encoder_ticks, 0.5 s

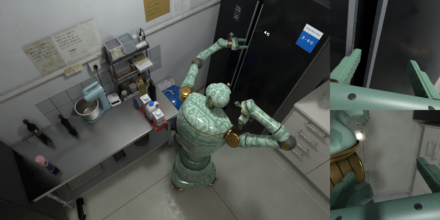R joints 154 53 -66 135 -77 138 -53, 165 -215 477, 18 -4 -98, 97 16 17, 100. L joints 100 37 -81 40 -28 45 -89, 778 281 458, 75 -66 1, -66 -75 0, 76. Torso joints 325. Base. Camera -673 -489 1771, 32 44 -84, 77 -63 -3
3802,2655,1295,3580,1174,3621,1440,100,3184,2465,1126,2504,1728,2562,1036,76,325,0,0,2048

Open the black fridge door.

3861,2629,1297,3505,1136,3714,1370,100,3253,2494,1087,2557,1728,2537,1096,76,293,0,0,2048
